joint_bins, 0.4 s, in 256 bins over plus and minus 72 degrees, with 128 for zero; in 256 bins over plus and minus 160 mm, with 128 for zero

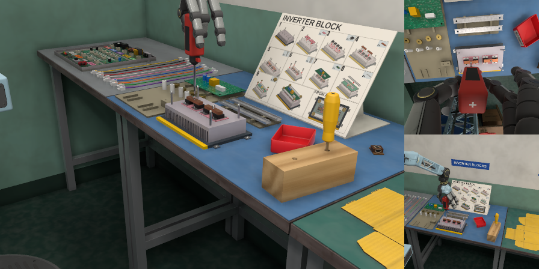R joints 12 20 -11 105 3 56 79, 634 -219 246, -1 -2 -100, -22 -98 2, 35, tips 0 -30 175, 30 94 177, 0 28 177, -30 95 176. Torso joints 461. Base. Camera -87 -1140 457, 58 71 -40, 78 -63 0

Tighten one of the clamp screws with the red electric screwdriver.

128 129 128 129 128 126 128 33 128 128 128 128 128 128 128 128 128 128 128 128 128 128 128 128
